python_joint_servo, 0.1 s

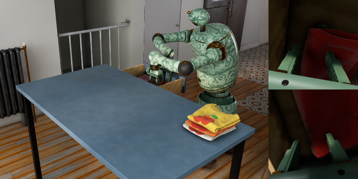R joints 110 2 -98 102 -126 98 -141, 449 69 735, 5 2 -100, 53 -85 1, 50. L joints 100 34 -85 101 -135 110 62, 561 139 736, 1 -1 -100, 52 -85 1, 50. Torso joints 119. Base. Camera 991 2073 1553, -13 -91 -40, -99 14 0
right.servo_j([1.915, 0.029, -1.709, 1.777, -2.200, 1.715, -2.466])
right.gripper.move(0.050)
left.servo_j([1.749, 0.596, -1.477, 1.769, -2.356, 1.924, 1.091])
left.gripper.move(0.050)
torso.move(0.119)
base.move(0.000, 0.000, 0.000)

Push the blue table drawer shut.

right.servo_j([1.990, 0.036, -1.660, 1.789, -2.135, 1.761, -2.492])
left.servo_j([1.827, 0.595, -1.463, 1.778, -2.315, 1.992, 1.066])
